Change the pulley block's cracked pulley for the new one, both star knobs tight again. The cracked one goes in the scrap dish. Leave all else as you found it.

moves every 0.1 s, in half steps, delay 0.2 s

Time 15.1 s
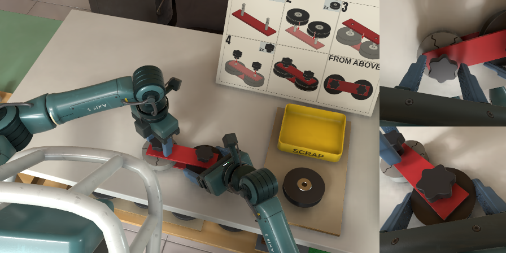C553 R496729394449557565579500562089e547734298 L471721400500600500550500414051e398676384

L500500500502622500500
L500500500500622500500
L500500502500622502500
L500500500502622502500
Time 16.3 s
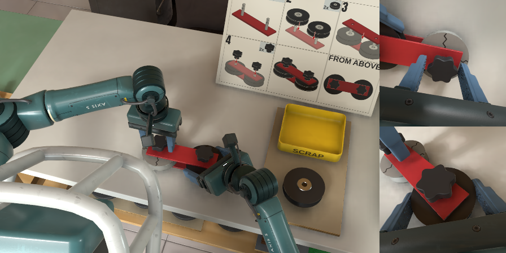C553 R496729394449557565579500562089e547734298 L471721400500600500414500551051e398673384

L500500500
L500500500500500500500
hold
L500500500500492500495
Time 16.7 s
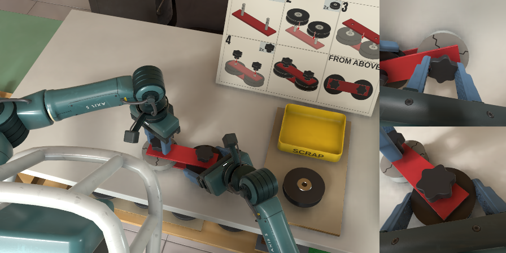C553 R496729394449557565579500562089e547734298 L471721400500600500427500568038e398673384

L500500500500452500500
L500500500500408500500
L500500500498384500500
L500500500498376498500
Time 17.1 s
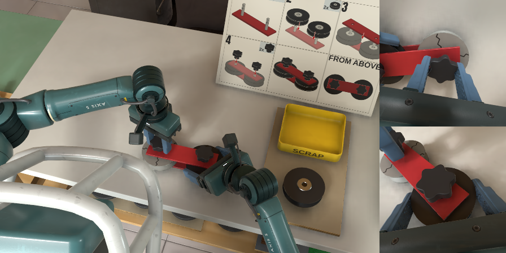C553 R496729394449557565579500562089e547734298 L471721400500600500409500542038e398673384

L500500500500376498500
L500500500500378498500
L500500500500378498500
L500500500500378498500
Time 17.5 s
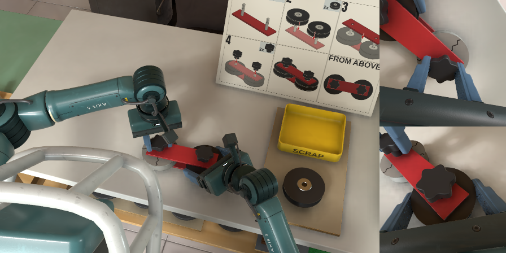C553 R496729394449557565579500562089e547734298 L471721400499600500410499457038e398674384

L500500500500376498500
L500500500500376498500
L500500500500376498500
L500500500500378498500
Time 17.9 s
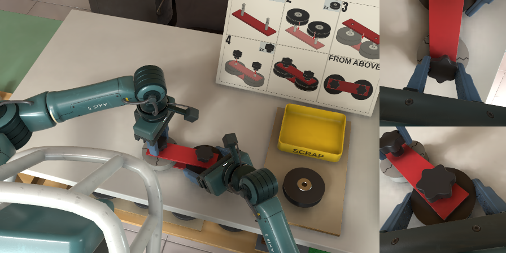C553 R496729394449557565579500562089e547734298 L471721400499600500476500403038e399675384

L500500500500378498500
L500500500500378498500
L500500500500380498500
L500500500500378500500
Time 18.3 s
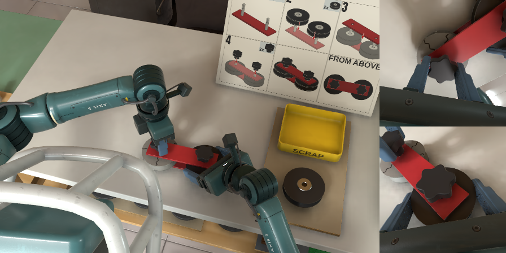C553 R496729394449557565579500562089e547734298 L471721400500600500559500419038e398676384

L500500500500376500500
L500500500500378498500
L500500500500376498500
L500500500500378498500
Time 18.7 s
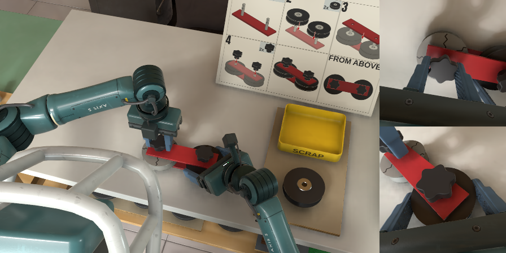C553 R496729394449557565579500562089e547734298 L471721400500600500600500493038e399678384

L500500500500378498500
L500500500500378498500
L500500500500376498500
L500500500500386498500
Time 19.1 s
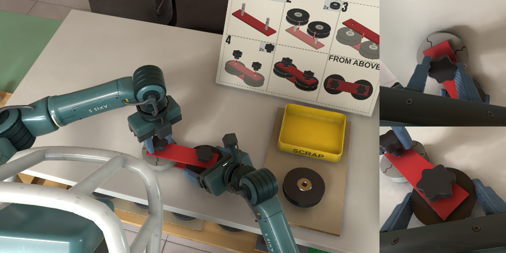C553 R496729394449557565579500562089e547734298 L471721400499600500569500572038e399679384

L500500500500426498500
L500500500500470498500
hold
hold
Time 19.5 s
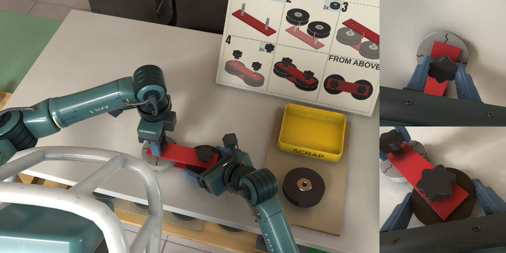C553 R496729394449557565579500562089e547734298 L471721400499600500522500598038e400681384

L500500500500500498513
hold
hold
hold
